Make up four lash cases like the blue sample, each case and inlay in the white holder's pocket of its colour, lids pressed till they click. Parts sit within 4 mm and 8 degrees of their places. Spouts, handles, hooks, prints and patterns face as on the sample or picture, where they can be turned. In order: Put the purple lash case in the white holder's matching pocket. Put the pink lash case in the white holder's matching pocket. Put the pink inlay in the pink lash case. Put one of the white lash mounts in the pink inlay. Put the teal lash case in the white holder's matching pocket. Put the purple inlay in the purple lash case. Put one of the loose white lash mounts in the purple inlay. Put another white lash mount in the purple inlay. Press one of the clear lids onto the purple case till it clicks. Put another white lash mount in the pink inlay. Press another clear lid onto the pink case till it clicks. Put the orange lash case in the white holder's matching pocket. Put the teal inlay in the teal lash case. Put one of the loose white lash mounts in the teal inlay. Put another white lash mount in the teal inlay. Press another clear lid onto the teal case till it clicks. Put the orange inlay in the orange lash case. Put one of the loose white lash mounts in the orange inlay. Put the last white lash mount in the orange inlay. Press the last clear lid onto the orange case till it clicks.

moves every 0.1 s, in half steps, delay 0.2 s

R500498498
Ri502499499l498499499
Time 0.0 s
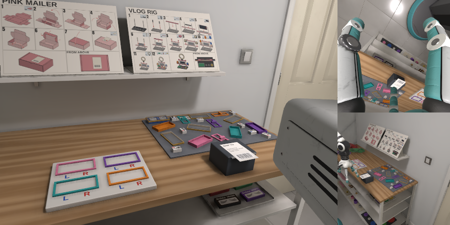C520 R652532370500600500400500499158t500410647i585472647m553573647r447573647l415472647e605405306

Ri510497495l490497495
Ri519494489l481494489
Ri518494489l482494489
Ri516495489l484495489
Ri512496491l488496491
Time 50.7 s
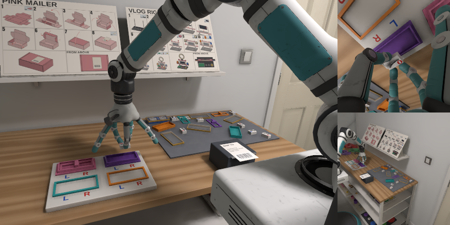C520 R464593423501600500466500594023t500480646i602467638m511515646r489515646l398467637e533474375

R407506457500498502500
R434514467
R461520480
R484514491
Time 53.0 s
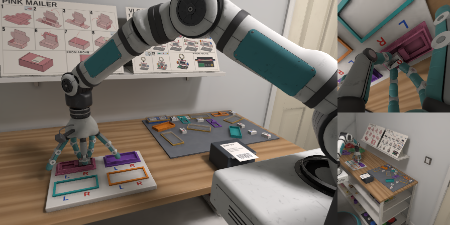C520 R436601411500600500463500593023t500480646i602467638m511515646r489515646l398467637e517490372

R502498498t500499500m501501500r499501500
Rt500498500m502501500r498501500
Rm501501500r499501500
Ri504499497m501502500r499502500l496499497
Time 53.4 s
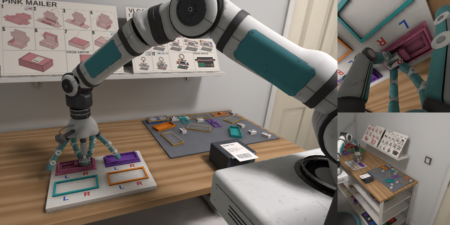C520 R436602411500600500463500593025t500479646i602467638m512517647r488517646l398467637e517490372

Ri507498494m501502500l493498495
Ri509497493l492497494
Ri507497494l494498495
Ri505498496l496499497
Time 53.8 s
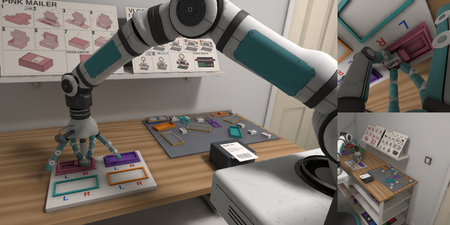C520 R436602410500600500463500593029t500477646i605466636m513518646r487518646l395466635e517490372

Rt500499500
Ri502499498l498499498
Ri502500498
Rt500498500i501500499m501502500r498502500l499500499
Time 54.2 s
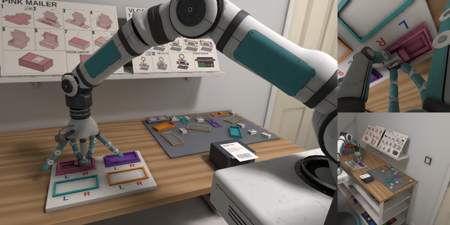C520 R436602410500600500463500593030t500477646i611464631m514519647r487519646l389464631e517490372

R502496500500502500500t500498500i501500499m502502500
R500496502t500498500i502499498r498502500
R500496502m501501500
hold
Ri501500499
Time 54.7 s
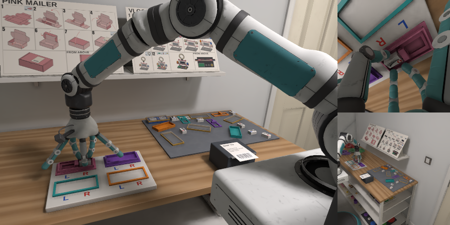C520 R436602411500600500464500593035t500474646i611464631m515520647r485520646l387464629e517490372

hold
hold
R500498502
R499498504
R499498506
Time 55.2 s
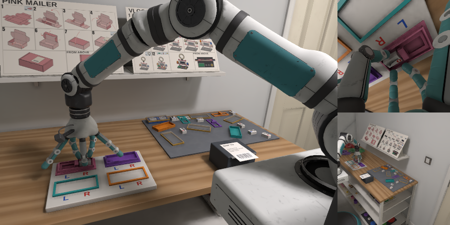C520 R436601411500600500464500593036t500474646i611464631m515521647r485521646l387464629e517490372

R500498508
R500496508
R501496506
Ri502499498
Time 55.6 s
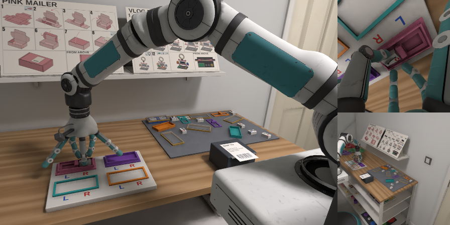C520 R435602413500600500464500593036t500474646i611464631m515521647r485521646l387464629e517491372

hold
R503498495
R505498493
R505498493
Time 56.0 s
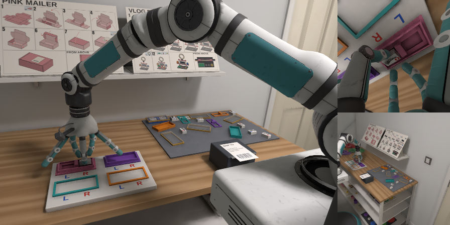C520 R435601413500600500464500593036t500474646i612463629m515521647r485521646l387464629e517492373

hold
hold
hold
R502480500t500496500m502503500r498503500
R507462503500502500500t500493500m504506500r496506500
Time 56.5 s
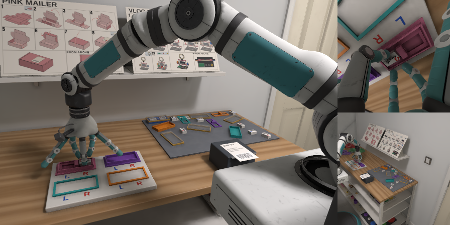C520 R435602412500600500464500593036t500474646i613463629m515521647r485521646l387464629e517491372

R532456516500514500500t500490500m506509500r494509500
R562464532500528500500t500489500m507510500r493510500
R588478547500540500500t500489500m507510500r493510500
R604490555500548500500t500489500m507510500r493510500
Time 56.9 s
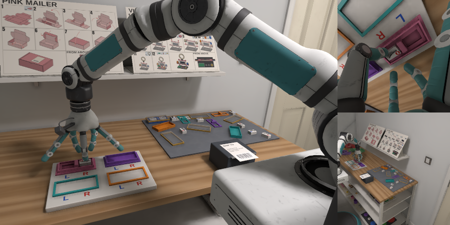C520 R437596414500600500468500595048t500467646i613463629m519526646r481526646l387464629e519487372

R611496560500552500500t500490500m506508500r494508500
R614496561500552500500
R611498560500552500500t500497500
R611498560500552500500
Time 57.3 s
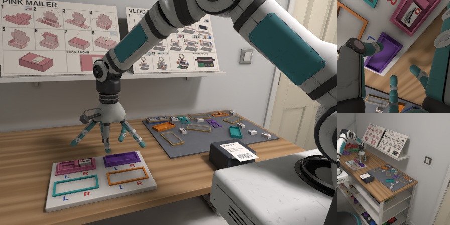C520 R458593425500600500501500600076t500453647i613463629m527537647r473537646l387464629e531477376

R611498560500552498500
R613498559500552498500
R611498560502550498500
R611496560502550500500
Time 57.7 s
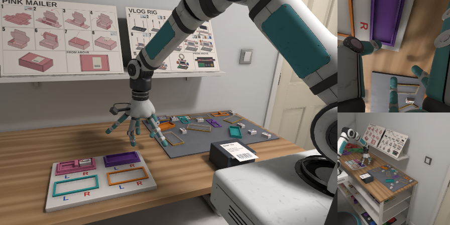C520 R482593438499600500539501592082t500451647i613463629m529540647r471540646l387464629e542471381

R611498560500552500500
R612498562500552500500
R611498560500552498500
R611498560502552498500
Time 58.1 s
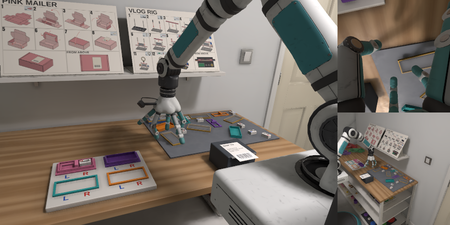C520 R505593451499600500571501570082t500451647i613463629m529540647r471540646l387464629e553468385

R611498560502550500500
R611498560500550500500
R611498560500552498500
R611498560502552498500
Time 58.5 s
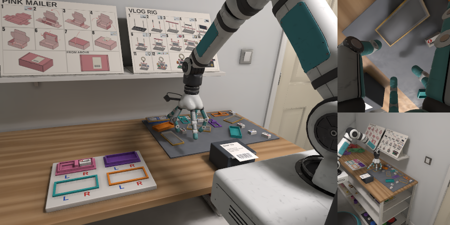C520 R529593465499600500592501538082t500451647i613463629m529540647r471540646l387464629e562468391

R613498559502548500500
R613498558500542500500
R614498555500532500500
R613500551502522498500
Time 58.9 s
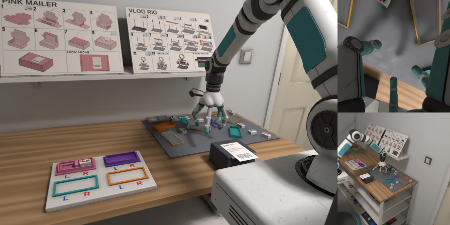C520 R553593478500600500600500501082t500451647i613463629m529540647r471540646l387464629e572471397

R612506545502512498500
R603514539
R571528526
R535538511500500500500
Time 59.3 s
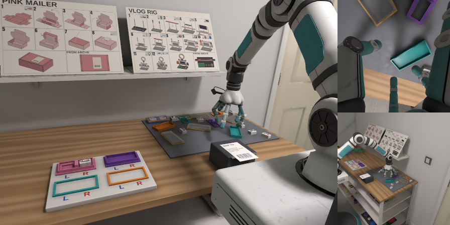C520 R577594489500600500598500483082t500451647i613463629m529540647r471540646l387464629e582476404

R511528502
hold
hold
hold
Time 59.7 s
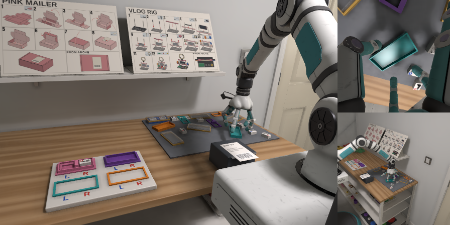C520 R587600493500600499598500482082t500451647i613463629m529540647r471540646l387464629e586481408

hold
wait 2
R498498498
hold
hold
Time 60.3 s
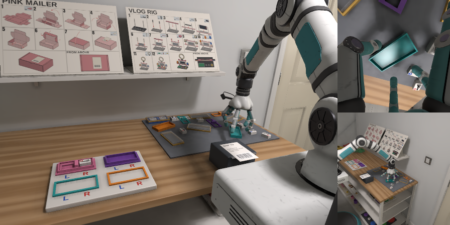C520 R587600493500600500598500482082t500451647i613463629m529540647r471540646l387464629e586481408

hold
R500516498t500503500m498497500r502498500
R495532497t500507500m496494500r504495500
R495532497t500510500m494492500r506492500
R500518498t500511500m493491500r507491500
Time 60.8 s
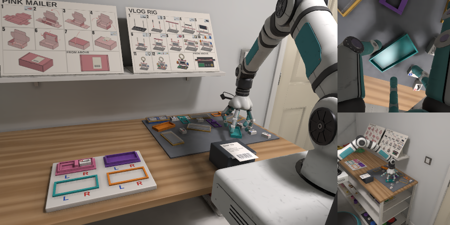C520 R587601493500600500598500482081t500451647i613463629m529539647r471539646l387464629e586481409

R502506498t500511500m493491500r507491500
Rt500511500m493491500r507491500
Rt500501500m499499500r500499500
Rt500502498i498501502m499498498r500499499l504501503
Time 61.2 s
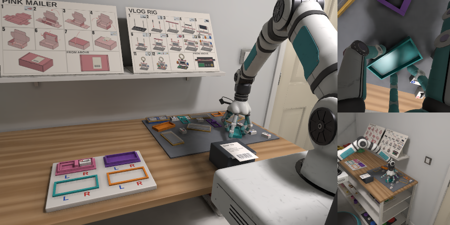C520 R586607493500600500598500482057t500464647i613463629m521530647r479530646l387464629e586484410

Ri496501504m500498498l506502505
Rt500507498i495502504m498495499r502496499l506502505
R500494498i496501504l505501504
R500480498t500506499l505501504
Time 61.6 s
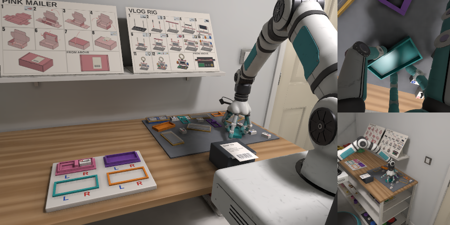C520 R586607493500600500598500482054t500465646i612464630m520528646r480529646l391465632e586484410

R500460498r502496499l504501503
R492436491502498500500
R477420480502492500500i499501501l502501502
R446430458500478500500
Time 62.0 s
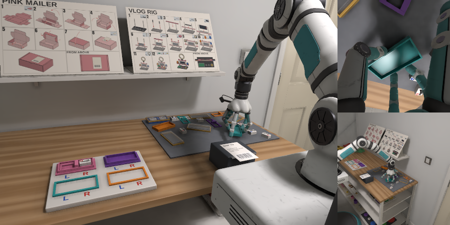C520 R586603493500600500598500482053t500466647i607465635m520528647r480528647l396466636e586482409

R417452438500466502500
R400476425500458502500
R395490422500456502500r501496499l499500499
R395498422500456500500
